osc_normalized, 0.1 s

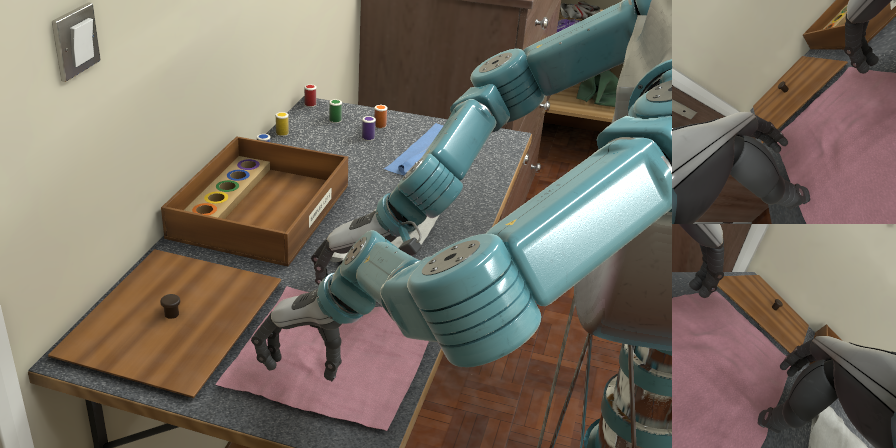R 464 95 55, 2 0 -100, 100 0 2, 65, tips 15 7 125, 21 87 125, 4 87 125. L 465 282 55, 1 0 -100, -100 0 -1, 66, tips 15 -6 125, 21 -87 126, 4 -87 126. Base. Camera 101 1121 845, 30 -79 -53, -93 -36 1

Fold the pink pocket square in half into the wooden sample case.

[-0.011, 0.003, -0.040, 0.000, 0.000, 0.000, -0.37, 0.000, 0.000, 0.000, 0.000, 0.000, 0.000, 0.000, 0.000, 0.000, -0.007, 0.001, -0.041, 0.000, 0.000, 0.000, -0.37, 0.000, 0.000, 0.000, 0.000, 0.000, 0.000, 0.000, 0.000, 0.000, 0.000, 0.000, 0.000]
